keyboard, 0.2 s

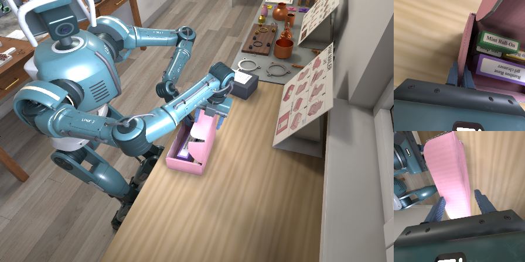R 3 654 634, -21 98 7, 94 22 -28, 69. L -60 824 781, 46 88 -14, -29 0 -96, 9. Base. Camera 862, -4 74 67, 100 5 0

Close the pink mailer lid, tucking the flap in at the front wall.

R> f14 j2 x29 L> x9
